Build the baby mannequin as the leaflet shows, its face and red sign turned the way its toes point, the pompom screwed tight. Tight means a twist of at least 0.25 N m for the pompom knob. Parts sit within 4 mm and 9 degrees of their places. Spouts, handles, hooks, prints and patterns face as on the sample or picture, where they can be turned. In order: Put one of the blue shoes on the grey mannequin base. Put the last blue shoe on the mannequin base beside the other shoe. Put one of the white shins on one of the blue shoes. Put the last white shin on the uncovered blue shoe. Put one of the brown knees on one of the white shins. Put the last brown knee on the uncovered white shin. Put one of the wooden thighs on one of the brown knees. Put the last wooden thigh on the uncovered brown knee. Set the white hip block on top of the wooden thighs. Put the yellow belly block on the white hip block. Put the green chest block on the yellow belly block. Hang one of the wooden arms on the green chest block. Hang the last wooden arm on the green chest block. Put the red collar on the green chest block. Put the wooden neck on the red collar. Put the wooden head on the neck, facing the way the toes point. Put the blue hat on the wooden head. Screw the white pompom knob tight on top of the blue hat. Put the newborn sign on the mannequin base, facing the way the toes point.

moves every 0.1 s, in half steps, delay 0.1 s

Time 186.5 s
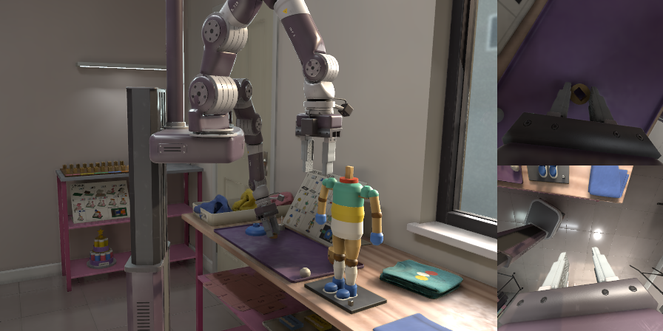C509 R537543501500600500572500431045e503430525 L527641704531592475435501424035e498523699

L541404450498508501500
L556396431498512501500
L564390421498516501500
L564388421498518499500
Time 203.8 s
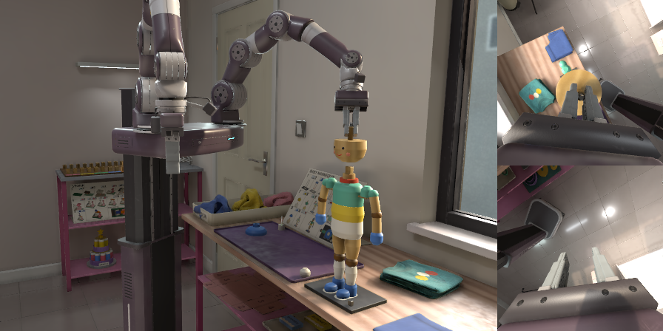C509 R455544500500600500519500402045e441430540 L573528575495591460401501514015e524442630

hold
hold
hold
hold
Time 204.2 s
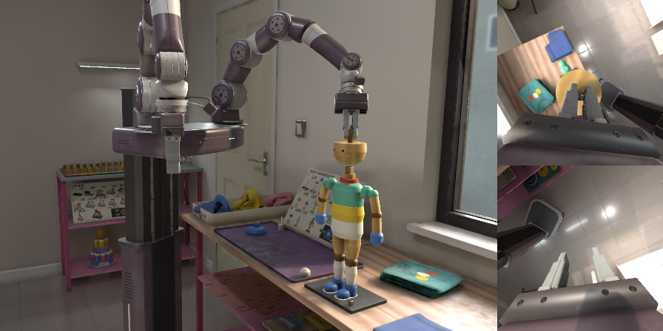C509 R454544501500600500519500402045e441430540 L573528575495591459401501514015e524442630

hold
hold
hold
L499496504
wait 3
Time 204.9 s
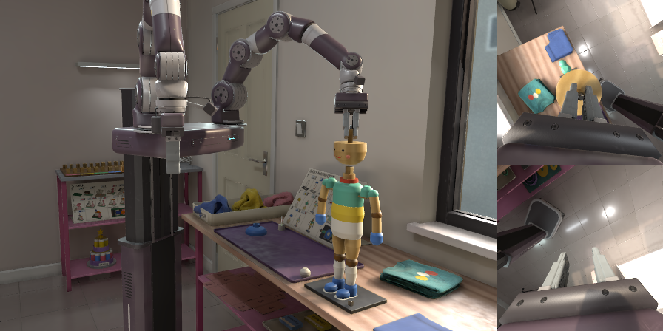C509 R454544501500600500519500402045e441430540 L574528575495591459401501514015e524442630

L499500502
L499504502499502498500
L499508502
L499508502
L499510502
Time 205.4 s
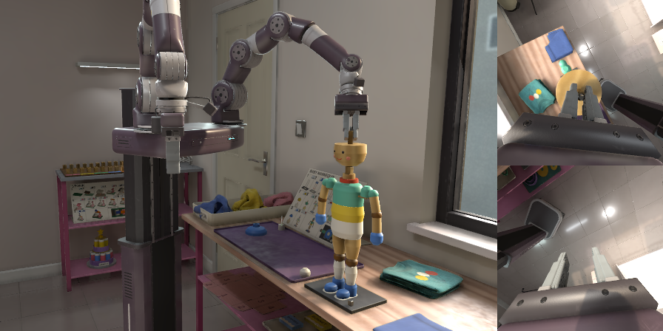C509 R454544501500600500519500402045e441430540 L574530575495591460401502515015e525443629

L499510502
L499510502
L499508502
L499508502
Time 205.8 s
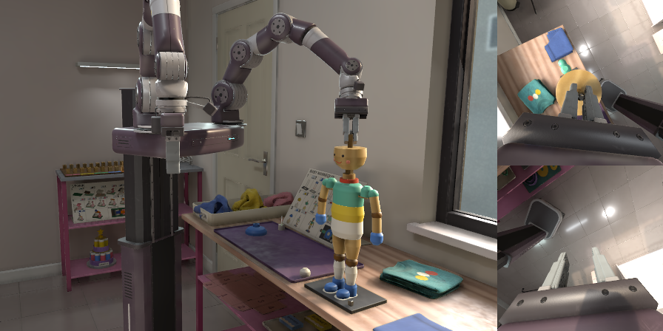C509 R454544501500600500519500402045e441430540 L574533575495591459401501515015e526444629

L499508504
L499508504
L499508504
L497506503
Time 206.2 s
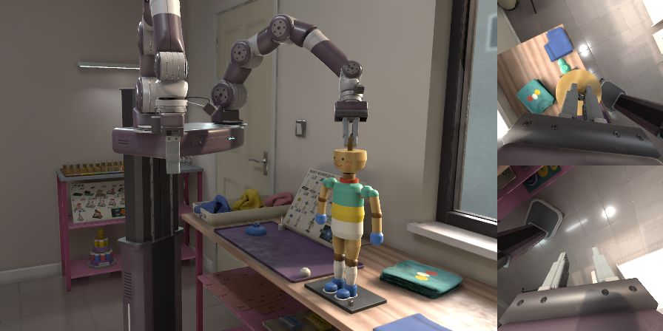C509 R454544501500600500519500402045e441430540 L574535575495591459401502515015e526445629

L497502503
hold
hold
L499498502500500500511
hold
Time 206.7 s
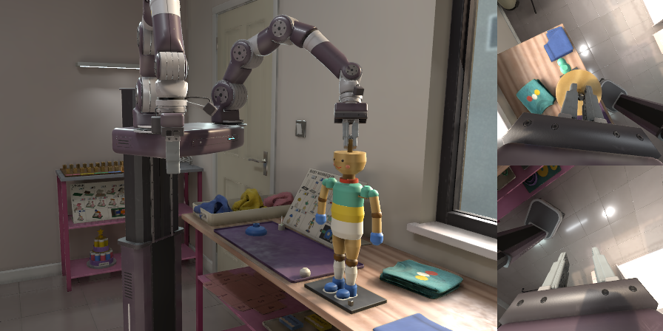C509 R454544501500600500519500402045e441430540 L574535575495591459401502515022e526445628

hold
hold
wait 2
L499482502
L499462502
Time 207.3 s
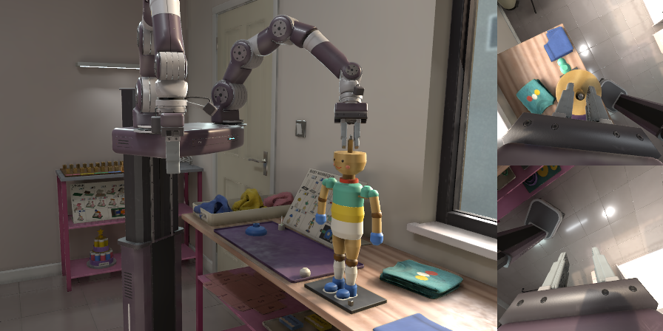C509 R454544501500600500519500402045e441430540 L574535575495591460401501515026e526445629

L499438504
L494428510
L484448535
L472478565
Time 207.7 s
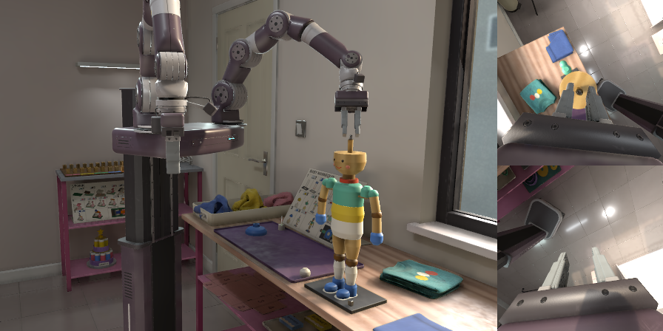C509 R454544501500600500519500402045e441430540 L573523576496591459401502515026e521439632

L459512596
L452538616501500502521
L450558623
L448568623
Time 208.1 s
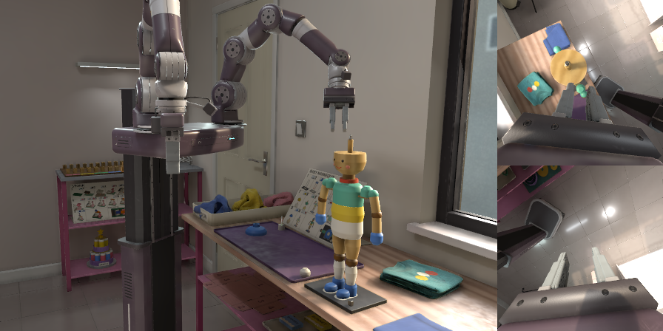C509 R454544501500600501519500402045e441430540 L565527596495591459401502515046e515434643

L449574619502498499500
L450578617
L451580612
Re500498500 L451584612502498501500e512536546
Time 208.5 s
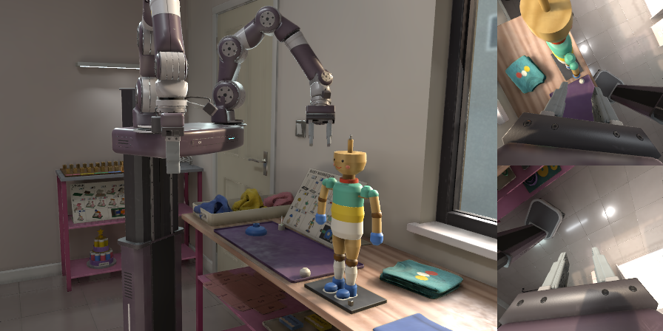C509 R454544501500600501519500402045e441430540 L555542620496591459401502514047e515436652

L450586615
L450588615502498501500
L450588610
L452590610504498501500
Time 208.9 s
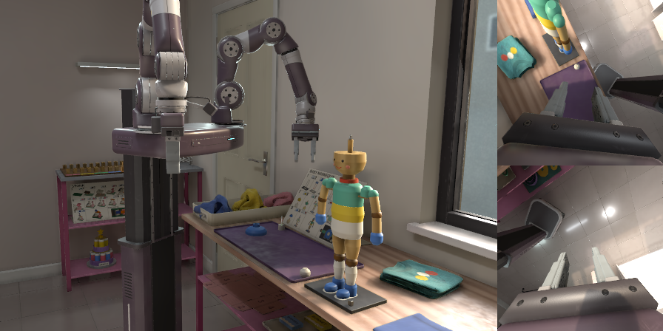C509 R454543501500600500519500402045e441430540 L545560643496591459401501513047e519446664

L452590610
L452590610502498499500
L452590608502498499500
L450590610
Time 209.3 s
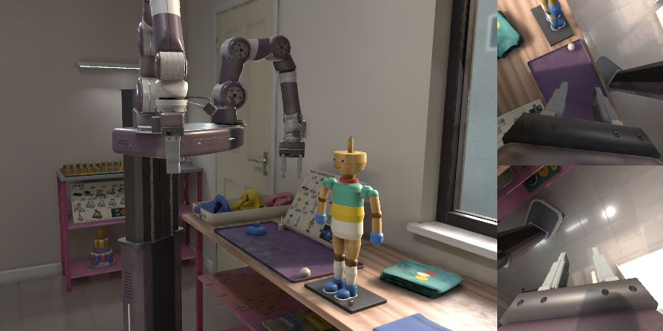C509 R455543501500600501519500402045e441430540 L536578665497591458401502511047e522461683

L452588608504498501500
L450588610
L452588610504498501500
L452586610
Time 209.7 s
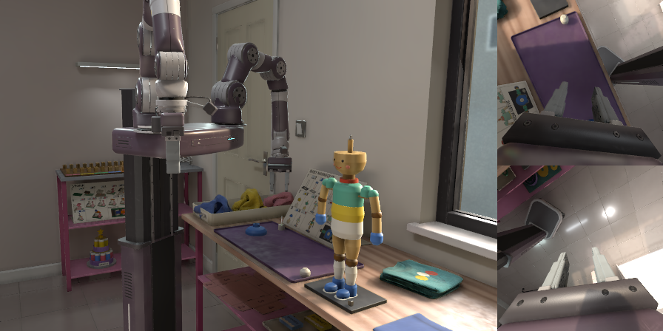C509 R454543501500600500519500402045e441430540 L527596687497591459400501510047e518478703

L450586610
L450582610502498501500
L450580610
L452578610
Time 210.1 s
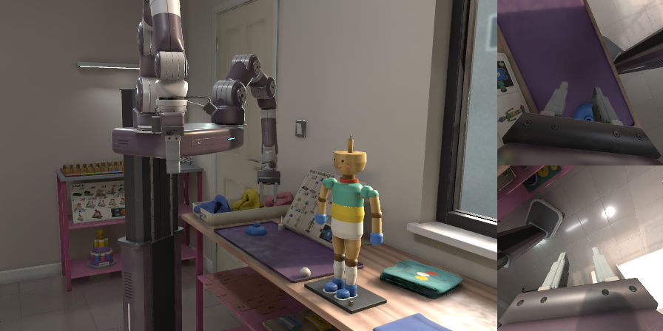C509 R454543501500600500519500402045e441430540 L517613710497591459400501508047e508497718

L456572599
L464562582
L475546554
L485532531
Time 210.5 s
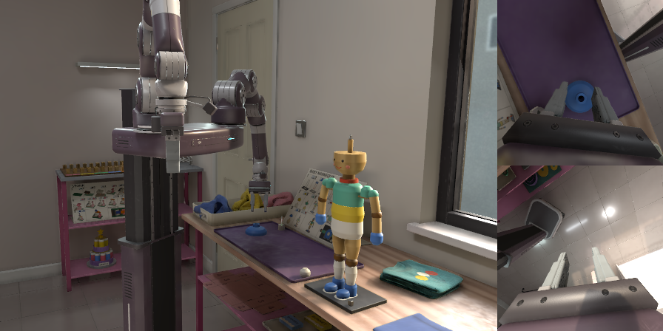C509 R454543501500600500519500402045e441430540 L508627729497591459400500508047e500514724

L493518512
hold
hold
L499498498502500499500
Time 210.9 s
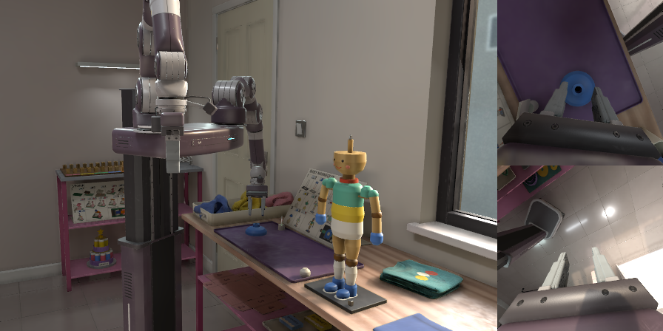C509 R454543501500600500519500402045e441430540 L507630732497591460400500508047e500517724

hold
hold
hold
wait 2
L501500496
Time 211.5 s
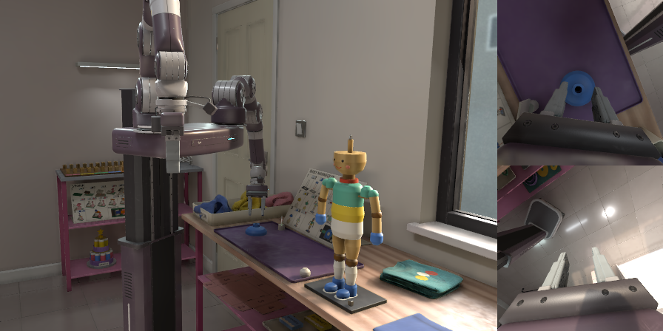C509 R454543501500600500519500402045e441430540 L507630732497592460400500508047e500516724

hold
hold
hold
L501512498
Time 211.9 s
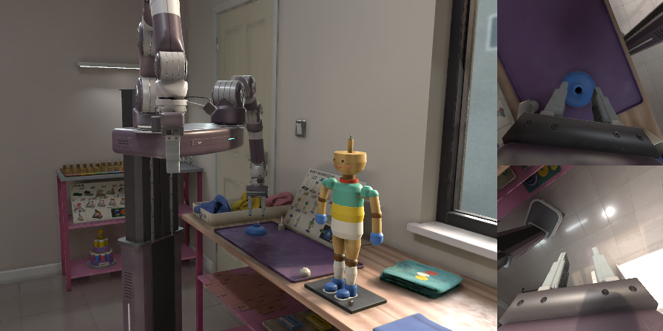C509 R454543501500600500519500402045e441430540 L507630732497592460400500508047e500516724

L501528496
L499542496
L499544496
L499536498
